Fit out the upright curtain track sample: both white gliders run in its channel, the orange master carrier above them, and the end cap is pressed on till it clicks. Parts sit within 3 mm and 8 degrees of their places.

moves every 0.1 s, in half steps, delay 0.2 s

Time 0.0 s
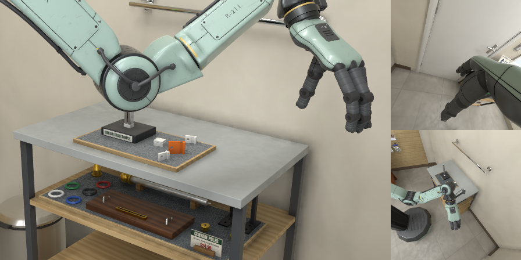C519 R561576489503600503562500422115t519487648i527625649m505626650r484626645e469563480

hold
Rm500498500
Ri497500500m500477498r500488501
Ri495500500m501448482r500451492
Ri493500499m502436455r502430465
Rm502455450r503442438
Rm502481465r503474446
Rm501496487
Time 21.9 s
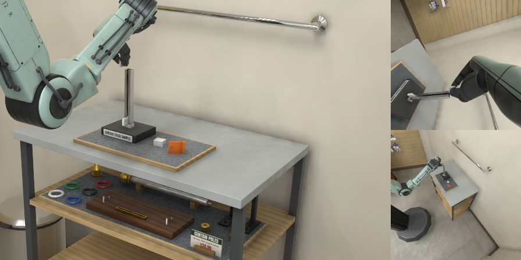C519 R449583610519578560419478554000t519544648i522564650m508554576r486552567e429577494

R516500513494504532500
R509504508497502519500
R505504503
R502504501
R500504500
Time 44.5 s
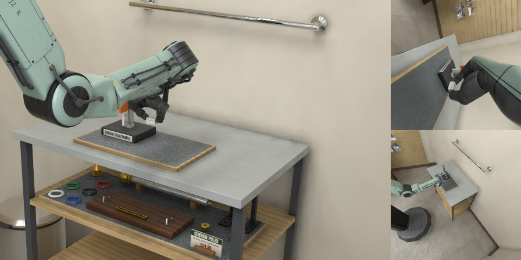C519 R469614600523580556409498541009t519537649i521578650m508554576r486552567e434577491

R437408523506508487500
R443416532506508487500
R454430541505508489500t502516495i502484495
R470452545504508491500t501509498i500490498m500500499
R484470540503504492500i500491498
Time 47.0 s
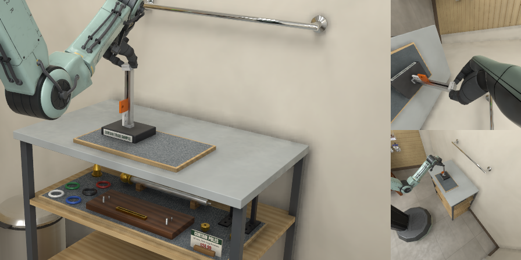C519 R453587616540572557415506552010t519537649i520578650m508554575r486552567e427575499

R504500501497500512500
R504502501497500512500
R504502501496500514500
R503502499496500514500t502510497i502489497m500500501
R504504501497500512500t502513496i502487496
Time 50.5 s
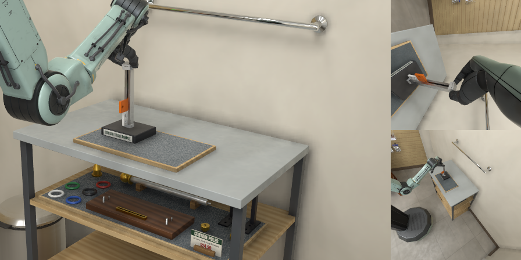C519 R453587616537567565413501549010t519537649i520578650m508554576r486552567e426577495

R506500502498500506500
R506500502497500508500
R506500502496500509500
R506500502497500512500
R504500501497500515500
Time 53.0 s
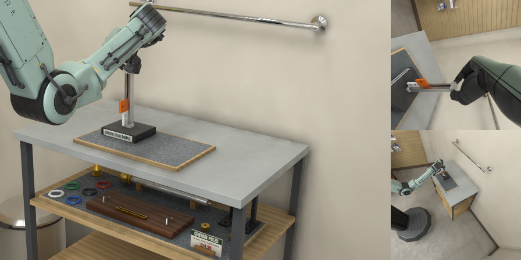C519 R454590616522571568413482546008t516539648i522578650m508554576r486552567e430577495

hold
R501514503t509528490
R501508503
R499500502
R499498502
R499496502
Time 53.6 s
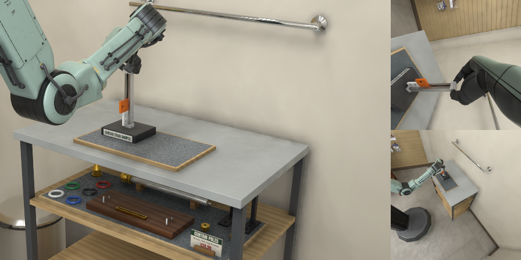C519 R454590616522571567413482547008t517539648i522578650m508554576r486552567e430576495

hold
Rt507526491i503473490
Rt507527490i503472489
Rt507529489i503470488
hold
R498498499
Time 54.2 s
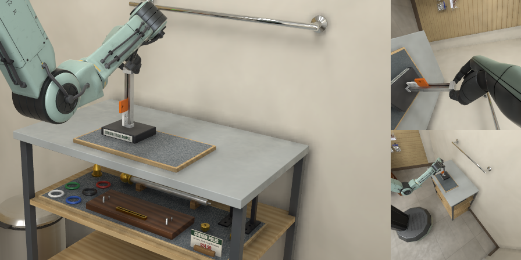C519 R454590616522571567413483547008t519538648i525577650m508554576r486552567e430576495

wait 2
R498492499
R497484498
R495476497497500501500
R493472493494502498500t507529489
R489474491491502499500
R491482492491502499500t506523492i499476491m500500499
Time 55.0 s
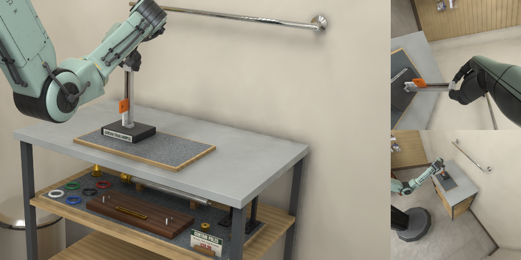C519 R454586616522572565414483547008t520538648i525577650m508554576r486552567e431576497

R495490497t504515496i497484495m500501499r500500499
R500498500497500501500t503512497i499487496
Rt501513497i502488497
Rt500514496
R499500497499500497500
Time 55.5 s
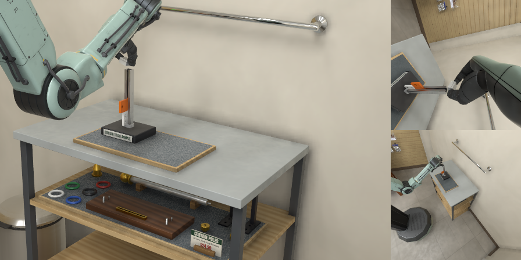C519 R452583615523576561414487549010t524536649i521577650m508555575r486552566e431575498

R498502499503496485500
R496506502506490473500t499513496i502487496m500499501r500500501
R496508502511488469500
R496508502514488468500
R497510501515490469500
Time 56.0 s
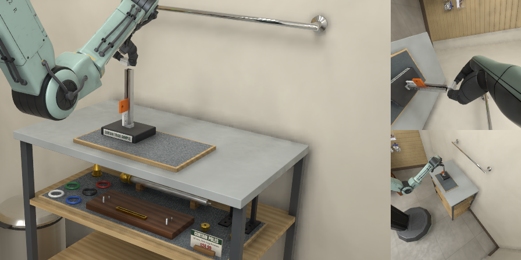C519 R452584615530570565411497545010t523537649i521577650m508554575r486552567e428576497

R497508501516492475500
R499508502510496485500
R501506503t499513496
R501508503
R502508501
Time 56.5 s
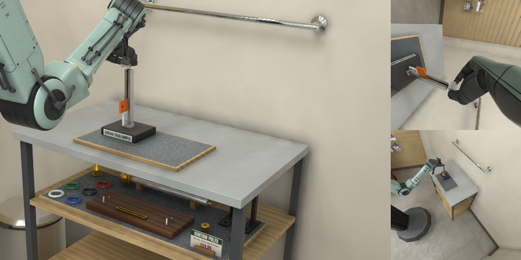C519 R452585616539554574409512539010t522537649i521577650m508554576r486552567e425579492

R500506500502500501500
R500504500
R503504499499500502500
R504502501497500505500
R506500502498500506500
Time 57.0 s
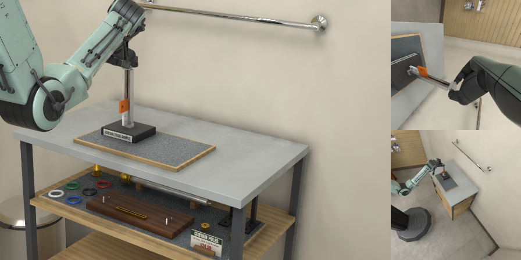C519 R452587616539554574409512539010t521536648i521577650m508554576r486552567e425579492

R506498502500500507500
R504498501498500511500
R504500501497500512500
R503502502496500514500t499513496
R503502502496500514500
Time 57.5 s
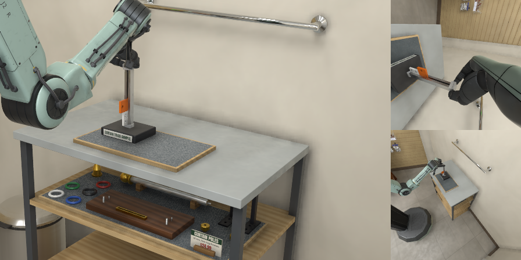C519 R453587616534559573408505539010t521536648i521577650m508554576r486552567e427578494

R504502501497500512500
R503502499497500512500
R503502499497500512500
R502504501496500509500t502513497
R502504501t503516496i503483495
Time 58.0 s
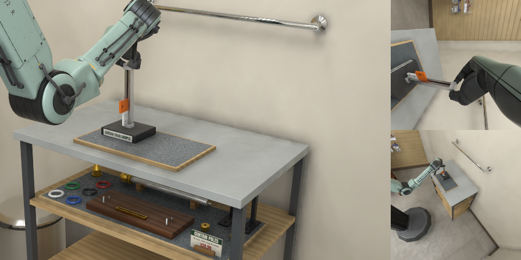C519 R454588616527565571408495539010t518537648i521577650m508554576r486552567e430576496

Rt503519495i503480494
R500502500500500500500t504522493i504478492
Rt504525492i504475491
Rt504530489i505471488
R500498500t505530489
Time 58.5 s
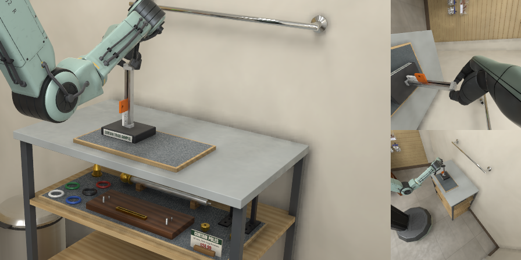C519 R454588616525566571408493539009t518537648i521577649m508554576r486552567e430576496

R500492500
R497482498501500498500t505527491i505474491
R493478493502500497500t503520494i503481494m500501499r500500499
R489482491502500494500t503513497i502488497
R489488491502500494500
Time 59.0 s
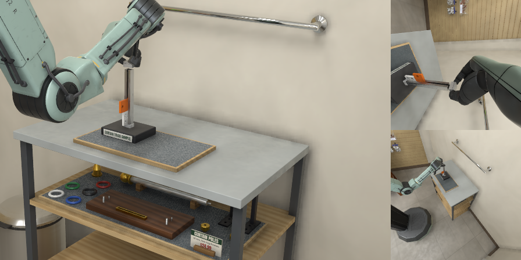C519 R453585616526566571408493539009t518537648i522577649m508554575r486552567e430576496

R494494494
R501498498501500498500m500499501r500500501
R502498501
hold
hold
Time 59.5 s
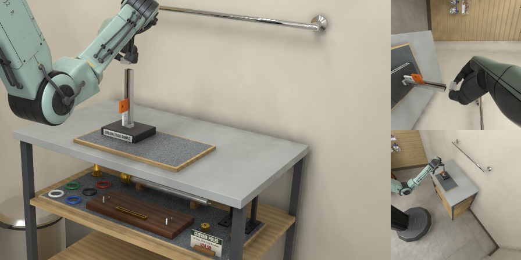C519 R452583615528564572408496539010t519536649i521577650m508554576r486552567e429577495

R500500500
R499504502501504496500
R498510503503510485500
R493512503504512479500
R492514504505514477500t502515496i502486496
R495510504505512484500t501514496i501487496
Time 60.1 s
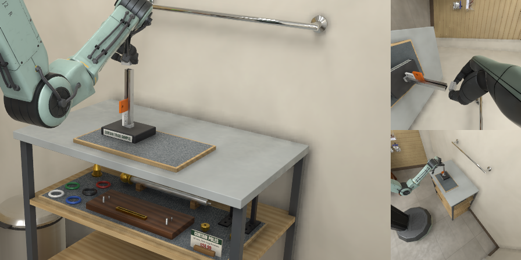C519 R452585615537560571410504544010t519536649i521577650m508554576r486552567e425579493

R499508502503506492500t502515496i502486496
R503506502t501514496i502487496
R502506501
R500506500
R498506499
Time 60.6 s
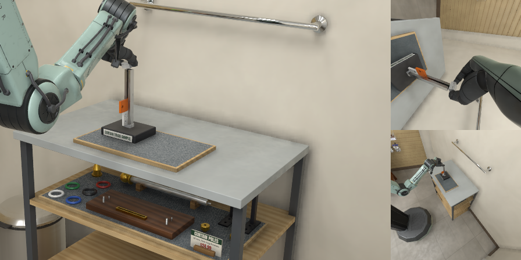C519 R452586616546555570414510549010t519536649i521577649m508554576r486552567e423580491

R500506500501500503500
R504504501499500504500
R506500502498500506500
R506498502498500506500
R504500501497500508500
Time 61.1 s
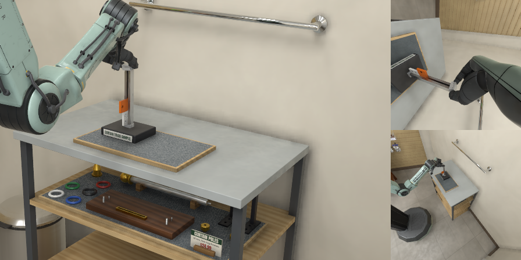C519 R453588616545556570413508549010t519536649i521577649m508554576r486552567e423580490

R504500501496500509500
R503500502497500512500
R503500502497500515500
R504502501496500514500
R503502499497500512500
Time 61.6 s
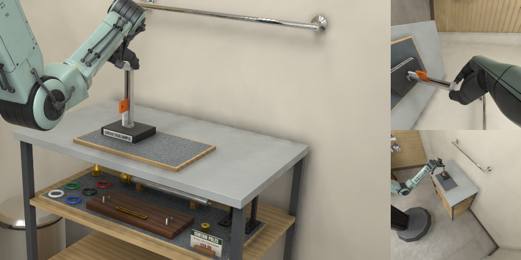C519 R453588616538563568413500549010t519536649i521577649m508554576r486552567e426579493

R502502501497500512500
R502502501498500511500
R502500501499500509500
hold
hold
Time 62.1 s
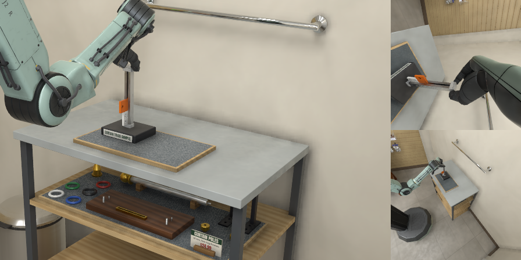C519 R454589616531568566413492549010t519536649i521577649m508554576r486552567e428577494

R500506500503498499500
R501512498504498498500
R501514498503500499500
R500514500
R500520500t504516495i503484495
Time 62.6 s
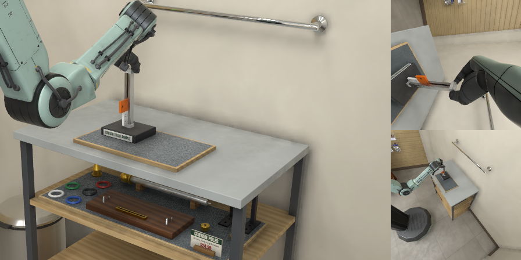C519 R454590616531567568413491549010t518537648i521577649m508554576r486552567e427578493

R500526500t505519494i503481494
Rt507522493i504478492
Rt508525492i505475491
R501520503t509527491i505472490
Rt509529490i505471489
hold
R499510502t507529489
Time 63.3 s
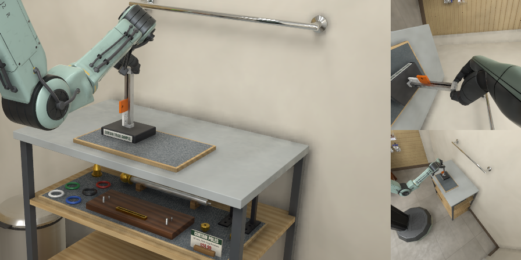C519 R454591616531566569413490549008t516538648i522577649m508554576r486552567e427578492

R499500502
R499498502
R497496501
hold
hold
R498496499
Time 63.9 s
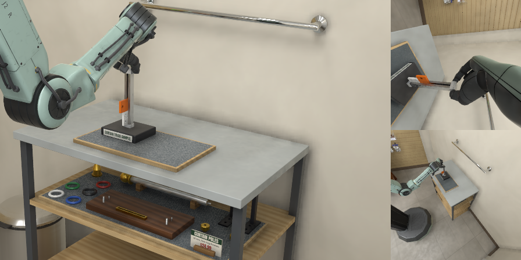C519 R454590616531567568413490549008t518538648i525577650m508554576r486552567e427578493

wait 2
R498498499
R498502499t502522492i500477492
Rt501508498i500492498
Rt501500500i501500500
Rt501500500i501501500
Rt501500500
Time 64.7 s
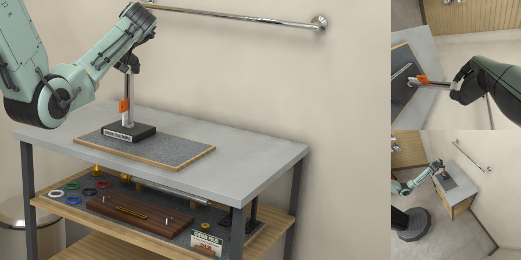C519 R454590616531567568413491549011t518536648i525579650m508554576r486552567e427578493

Rt501500500i500501500
Rt501498500i501503500
Rt501491500i499507500m500499504r500498503
Rt502489500i497507500m500499507r500497507
Rt501493500i496504500m500500507r500497508
R500498500i497501500m500500507r500499507
R498494496t500498500i498502500m500500507r500500505
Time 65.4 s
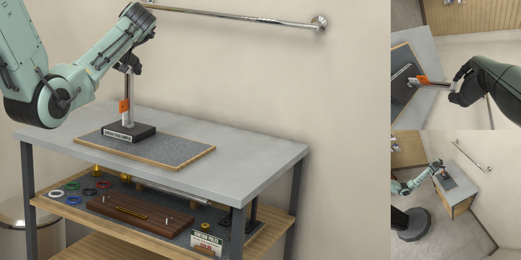C519 R454590616531567568413491549024t519527648i523586650m508553581r486549572e427578493

R495486490i498501500
R490476479i499501500r500500502
R486464470t500498500i499501500
R482456457t500497500i500502500
R482452447i500502500
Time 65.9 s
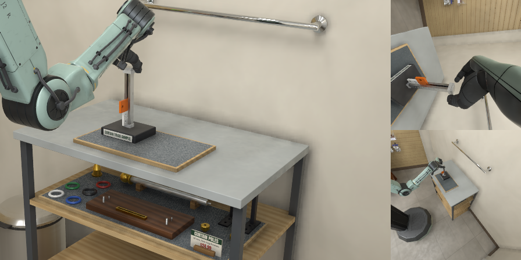C519 R452586613531567568413491549027t519524648i520588650m508553589r486549579e426579491

R479452441m500500501
R480456439
R486466452
R489478469
R494490487
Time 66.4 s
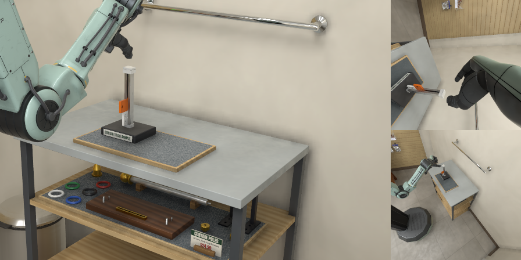C519 R447574598531567568413491549031t519522648i520590650m508553590r486549579e423582484

hold
hold
hold
hold
hold
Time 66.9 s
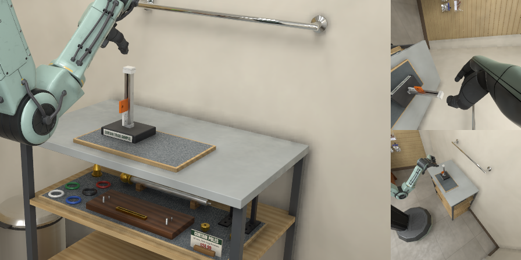C519 R446572595531567568413491549031t519522648i520590650m508553590r486549579e423583483

hold
hold
hold
hold
hold
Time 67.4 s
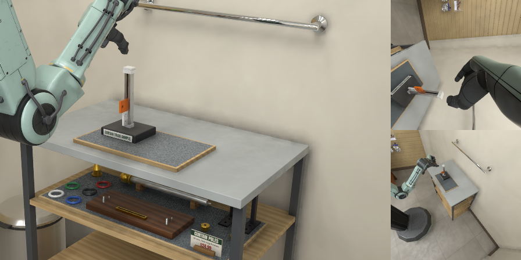C519 R446572595531567568413491549031t519522648i520590650m508553590r486549579e423583483

hold
hold
hold
hold
hold
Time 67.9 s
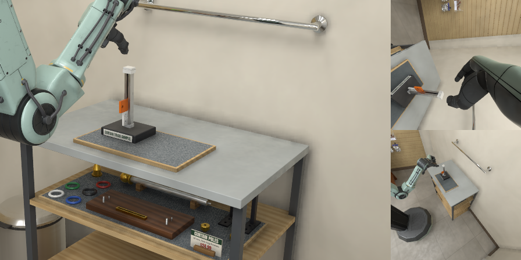C519 R446572595531567568413491549031t519522648i520590650m508553590r486549579e423583483

done
